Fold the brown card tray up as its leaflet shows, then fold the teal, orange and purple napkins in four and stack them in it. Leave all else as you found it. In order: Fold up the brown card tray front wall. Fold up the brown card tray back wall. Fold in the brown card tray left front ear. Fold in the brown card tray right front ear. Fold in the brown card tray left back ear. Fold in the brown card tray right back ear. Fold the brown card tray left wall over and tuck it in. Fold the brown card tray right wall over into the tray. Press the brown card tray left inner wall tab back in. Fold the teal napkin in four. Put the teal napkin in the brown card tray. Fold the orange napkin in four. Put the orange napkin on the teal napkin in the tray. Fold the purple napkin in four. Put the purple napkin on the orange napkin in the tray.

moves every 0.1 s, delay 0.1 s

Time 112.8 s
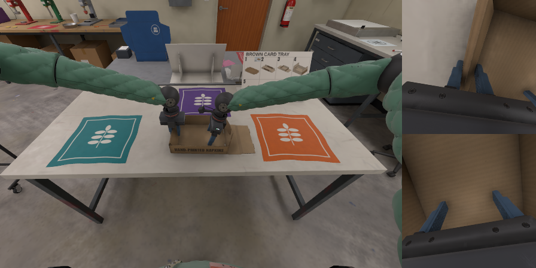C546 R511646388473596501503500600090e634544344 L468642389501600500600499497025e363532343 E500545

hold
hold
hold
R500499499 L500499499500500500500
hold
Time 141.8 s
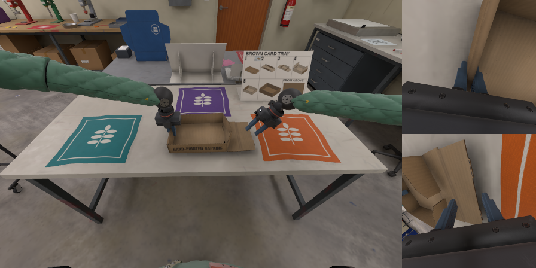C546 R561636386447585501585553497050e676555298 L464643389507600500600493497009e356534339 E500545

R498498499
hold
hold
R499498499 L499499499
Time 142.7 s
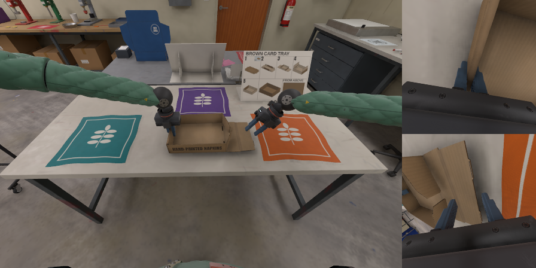C546 R561636386447585501585553498050e676555298 L464643388507600500600493497009e356534339 E500545

R499503499500500502500
R499507499500500504500
R498508499500500505500
R498508499500500505500
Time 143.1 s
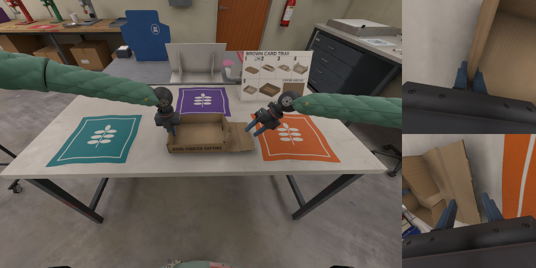C546 R561638386445583501583555498050e677556298 L464643388507600500600493497009e356534339 E500545

R495504500501500505500
R492500500501501506500
R491497499500501507500
R490498499500500507500 L499499499500500500506
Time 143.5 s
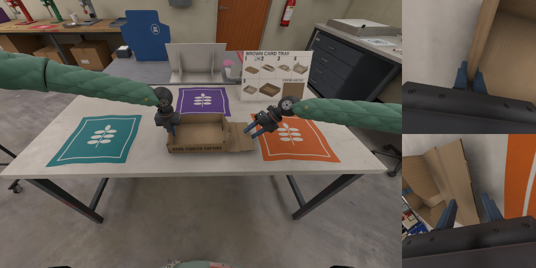C546 R559640386438578502578562498050e677560297 L464643388507600500600493497009e356534339 E500545

R490499499500500507500 L499498499
R491498499501500507500 L499497500500500500516
R494498499e496503506 L499497499500500501500
Re496499507 L500497499500500501519
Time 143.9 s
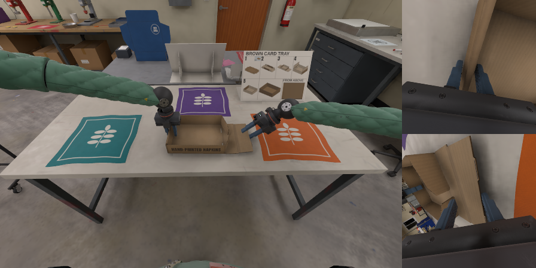C546 R555640386430571502571570498050e677563296 L464643388506600500600494497031e356534339 E500545

L504498499500500502500
L508499499500500502520
L511497499501500502500e517497512
L511498499501500502519
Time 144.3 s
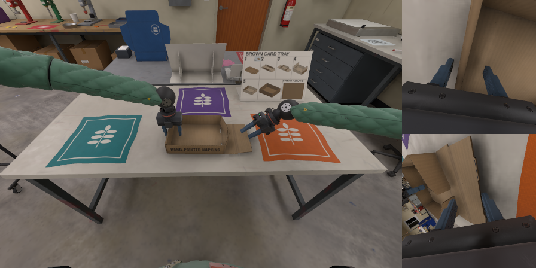C546 R555640386429571502571571498050e677563297 L466643388503600500600497497070e361532342 E500545

L511498498500500502500
L510498498500500502520
L510498499500500502500
L510499499500500502500
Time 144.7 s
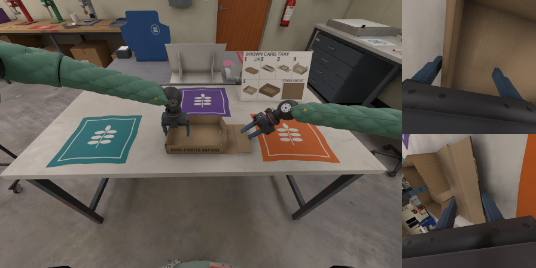C546 R554641386429571502571571498050e677563297 L471643388500600500600500497109e365532344 E500545

L506501499500500502500
L501504499
L500506499500500501500
L500506499
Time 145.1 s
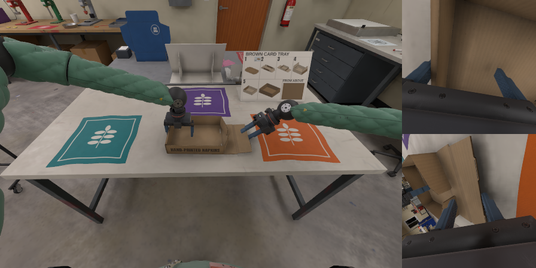C546 R554641386429571502571571498050e677563297 L473644388497600500600503497109e369532347 E500545

L500506499
L500507498500500500500
L500508499500500501500
L500506499
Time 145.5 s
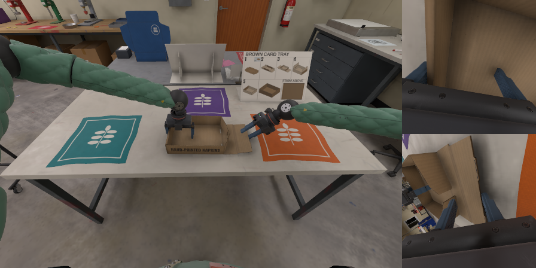C546 R555641386429571502571571498050e677563297 L474647388496600500600504497109e370533348 E500545

L499506499
hold
hold
hold
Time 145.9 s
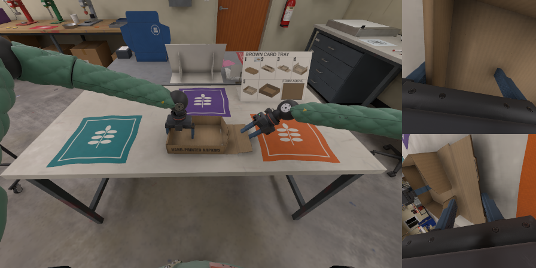C546 R555641386429571502571571498050e677563298 L474647389497600500600503497109e370534348 E500545

R497494499
R495489499
R494487499500500499500
R493487499
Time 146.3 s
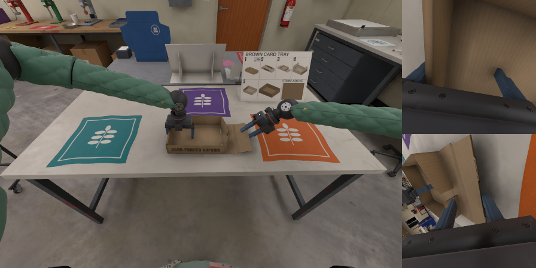C546 R554639386429571502571571498050e677562298 L474647389498600500600502497108e370534348 E500545

R493486499500500498500
R493484499500500497500
R492485499500500497500
R491486499500500496495
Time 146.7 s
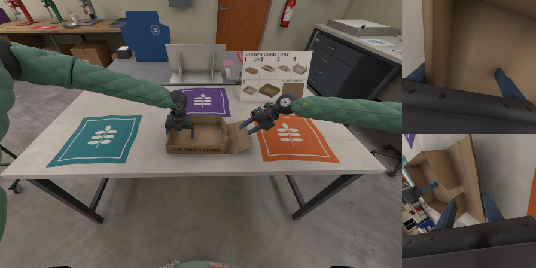C546 R552633386432573502573568498050e676559299 L474647389498600500600502497109e370534348 E500545

R491486499500500495500
R492488499500500495491
R491489499500500496500
R491490500500500496494
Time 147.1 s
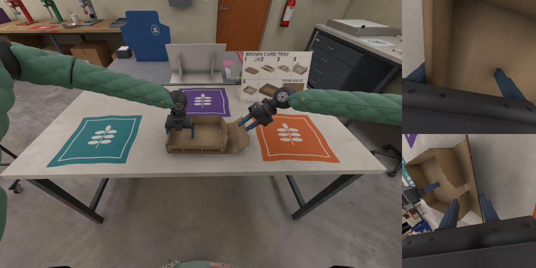C546 R548628386437578502578563498041e674555303 L474647388498600500600502497109e370534348 E500545

R490490500500500495500
R489490499500500495495
R488492499500500496500
R487494499500500496494
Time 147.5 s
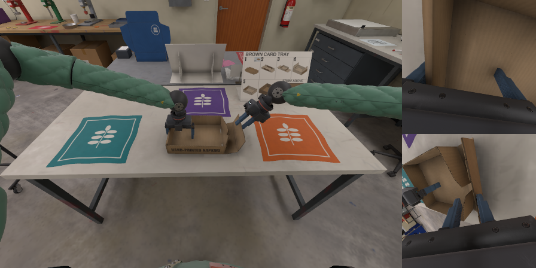C546 R545625386442582502582558498031e671552307 L474647388498600500600502497108e370534348 E500545

R488499499500500496500
R489504499500500497495
R490508499
R491509499
